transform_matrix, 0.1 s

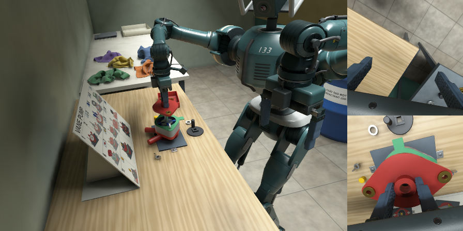R 448 -139 167, 0 -1 -100, 29 96 -1, 36. L 406 389 289, 0 0 -100, 0 100 0, 110. Base. Camera 850 689 624, -41 -77 -49, -86 50 -8
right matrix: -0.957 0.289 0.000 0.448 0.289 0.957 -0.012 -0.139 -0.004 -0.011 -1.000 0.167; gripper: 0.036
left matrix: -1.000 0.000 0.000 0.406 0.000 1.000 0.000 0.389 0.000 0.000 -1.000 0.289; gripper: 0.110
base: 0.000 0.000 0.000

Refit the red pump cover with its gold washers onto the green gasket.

right matrix: -0.957 0.290 0.000 0.448 0.289 0.957 -0.012 -0.139 -0.004 -0.011 -1.000 0.167; gripper: 0.026
